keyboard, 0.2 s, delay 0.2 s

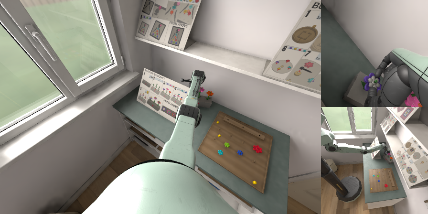R 257 689 745, -1 100 -7, 30 7 95, 16, tips 22 31 129, 23 79 130, 8 53 80, -13 51 71. Base. Camera 1618, 0 77 64, 100 0 0

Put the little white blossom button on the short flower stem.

> r10 z7 index 0 1 1
